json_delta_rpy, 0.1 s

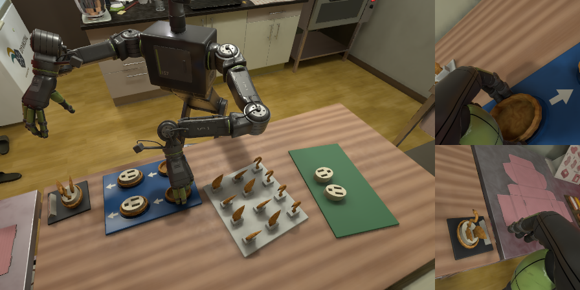R 549 -184 251, 0 0 -100, 100 0 0, 96, tips 15 -12 123, 21 106 124, 4 106 125, -13 107 122, -28 104 102. L 548 195 32, 2 -1 -100, -78 -63 -1, 58, tips 14 -9 124, 23 -82 126, 6 -82 126, -11 -43 56, -22 -42 51. Base. Camera 912 444 728, -65 -19 -73, -30 95 2

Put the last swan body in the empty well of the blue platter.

{"left": {"grip": 0.64, "thumb": {"thumb_x": -0.4, "thumb_y": 3.1, "thumb_z": 0.0}, "index": {"index_x": 0.1, "index_y": -2.2, "index_z": 0.0}, "middle": {"middle_x": 0.0, "middle_y": -2.2, "middle_z": 0.1}}}
